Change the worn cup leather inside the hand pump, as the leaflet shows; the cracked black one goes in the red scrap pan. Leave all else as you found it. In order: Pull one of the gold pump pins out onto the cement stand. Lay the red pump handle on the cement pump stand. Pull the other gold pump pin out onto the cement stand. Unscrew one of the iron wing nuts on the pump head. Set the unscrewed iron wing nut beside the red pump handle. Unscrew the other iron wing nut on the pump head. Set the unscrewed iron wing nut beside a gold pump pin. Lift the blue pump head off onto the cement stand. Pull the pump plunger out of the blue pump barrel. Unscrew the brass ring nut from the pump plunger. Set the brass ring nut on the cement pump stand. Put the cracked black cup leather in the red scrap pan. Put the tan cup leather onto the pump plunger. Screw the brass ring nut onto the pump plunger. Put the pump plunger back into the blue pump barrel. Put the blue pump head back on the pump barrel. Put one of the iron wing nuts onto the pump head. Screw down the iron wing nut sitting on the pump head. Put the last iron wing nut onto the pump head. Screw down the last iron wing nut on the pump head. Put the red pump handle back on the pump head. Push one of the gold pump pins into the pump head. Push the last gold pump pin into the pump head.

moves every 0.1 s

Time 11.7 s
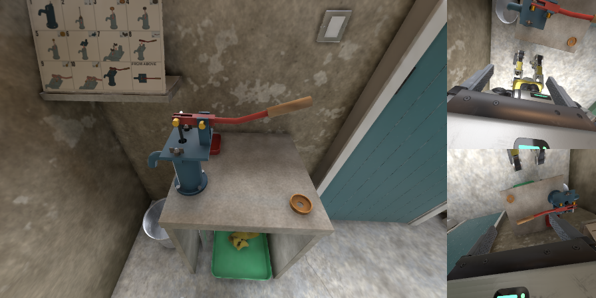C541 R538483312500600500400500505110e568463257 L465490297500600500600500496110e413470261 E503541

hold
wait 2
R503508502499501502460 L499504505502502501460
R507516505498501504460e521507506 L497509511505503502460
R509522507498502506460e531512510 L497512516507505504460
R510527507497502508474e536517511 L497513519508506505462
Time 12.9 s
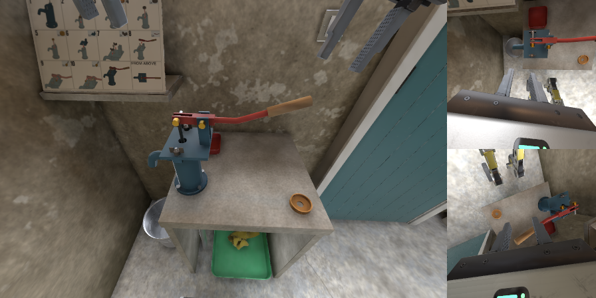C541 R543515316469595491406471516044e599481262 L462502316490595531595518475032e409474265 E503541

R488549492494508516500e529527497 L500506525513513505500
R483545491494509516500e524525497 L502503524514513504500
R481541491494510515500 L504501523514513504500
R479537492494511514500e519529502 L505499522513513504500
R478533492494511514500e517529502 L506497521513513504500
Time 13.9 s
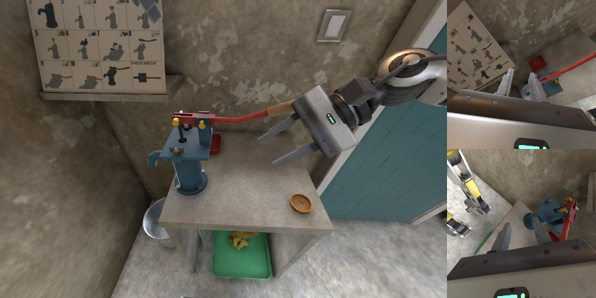C541 R520554308421562497451440563044e617506263 L469499340505564577568554451032e403480267 E503541

R483516499492514510500 L511487512514513504500e496503498
R485514501492514510500 L511485510514513504500
R487513502491514509500 L511484509514512504500
R489512504491515508500 L512484508514512504500
R491512506492515508500 L513483506514512504500
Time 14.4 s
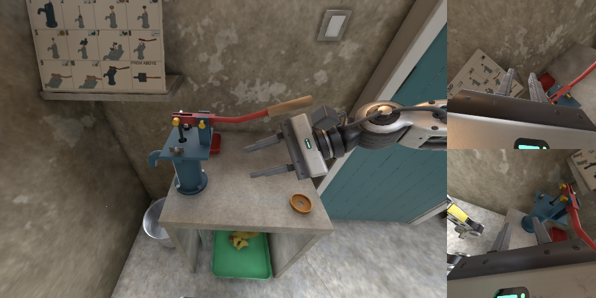C541 R514561309413549510478446581044e618512265 L475491345519545587552571453032e400482267 E503541

R493511506492515508500 L512482504514511505500
R496511508492515507500 L512483503514511505500
R499511510492516507500 L512482501514512505500
R501511511492516506500 L512481500515511505500e495503498
R503511512493516506500 L512481498515510505500
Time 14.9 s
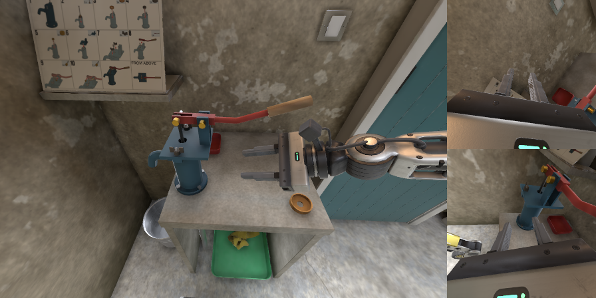C541 R512568314413539531514460590044e619518267 L482480346537520591534588467032e398485267 E503541

R505510514494517506500 L512482496515511505500
R508509515495517506500 L512482495515511506500
R510508516495517506500e504518497 L511482494515510506500
R510506516496517507500 L511483492515509506500
R509504515496516508500 L510484491515509506500
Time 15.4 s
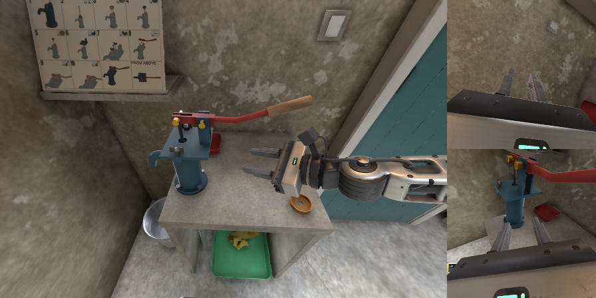C541 R516572323423533555548472584044e620527266 L489470342553500585518598489032e395487268 E503541

R507502514497516509500 L510484490515509506500
R504501513498515511500 L510484489515509506500
R499499509497513513500 L510486488516509507500
R494498505497511515500 L509487487516508507500
R489499501496510515500 L508488486515508506500
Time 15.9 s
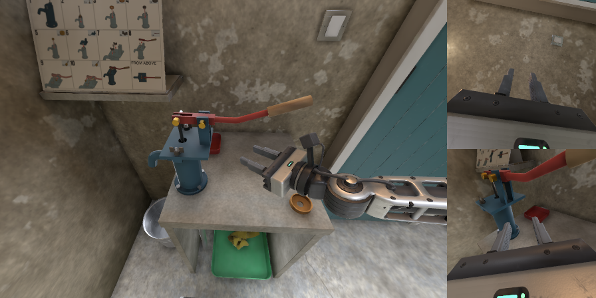C541 R516572328433520572572492569044e620540267 L494462336567484572506598516032e394490268 E503541

R487503499494509515500 L508489485515508506500
R491507499493510514500 L507490485516508507500
R496510500493512513500 L507492484516507507500
R499509501494512513500 L507493483516507507500
R501508501494512513500 L507494483516507507500
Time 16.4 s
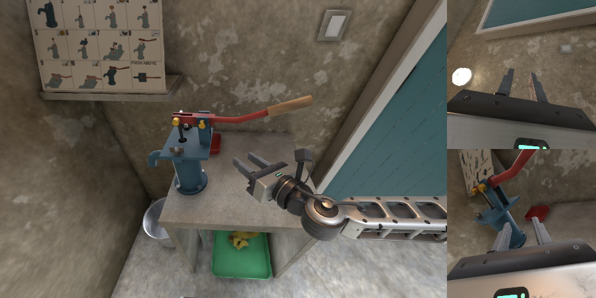C541 R513576328445513583583521552044e613553271 L498457327579474555497589545032e392492268 E503541

R502506501494512514500 L506495483516507507500
R501503500495512514500 L505497483516507508500
R501503500496511514500 L504498483516506508500
R500502499496510513500 L504499484515506507500
R500501499497507508500e492509503 L503500490509504504500
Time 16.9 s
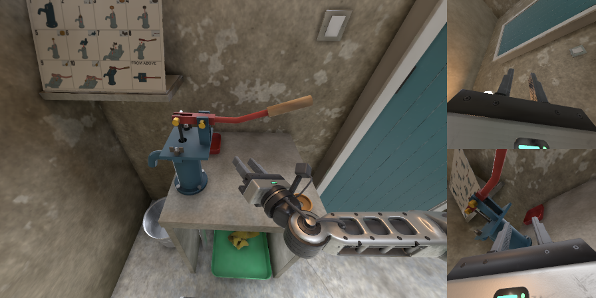C541 R514578328459509591583544533044e607564272 L501456318588473539493573568032e390494268 E503541

R500500500499502503500 L501500497
hold
hold
R501501500499505506500 L501501493507503503500
R501501499497510512500 L503503485514505506500
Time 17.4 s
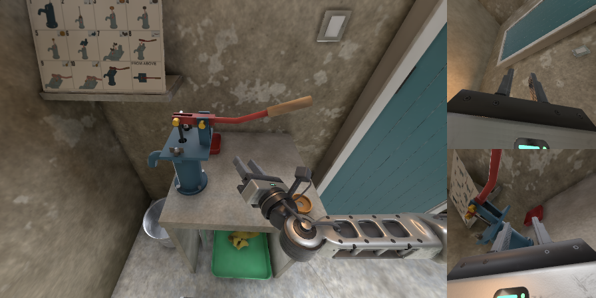C541 R514578328465508593581553526044e605566272 L501456315591473532493565575032e390494268 E503541

R501499499496511515500 L502504483516506508500
R503497500497511515500 L502506483517506508500
R503496500497511515500 L502507484517506508500
R502494500497511515500 L502508484516506508500
R502490501498511516500 L501510485515506508500
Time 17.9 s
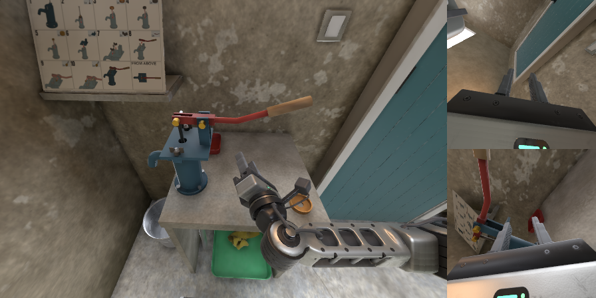C541 R515576327484506598565576506044e597576272 L502460306597480514494537593032e389496268 E503541

R501486502499511516500e481512505 L500512486515506508500
R500480504500510516500e479509508 L499513487516506508500
R500474505501509516500e478506509 L498513487516506508500
R499466506502508515500e477503512 L498514488516506509500
R498460507503507514500e477499515 L497516489516506509500
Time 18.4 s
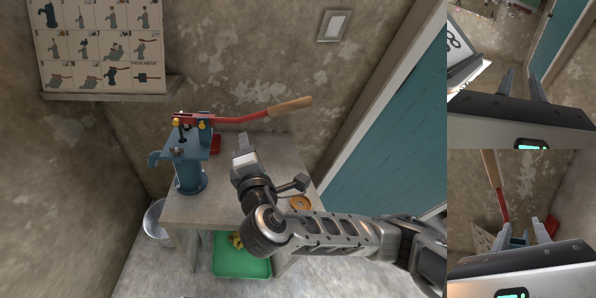C541 R515564330499503600542591498044e585581276 L502467300600493500501510600032e388498268 E503541

R499468505503504510500 L496518491515506509500
R500480503502502506500 L496519491515507509500
R501490501 L495519492515507509500
L494520494515506510500
L493521495515506510500
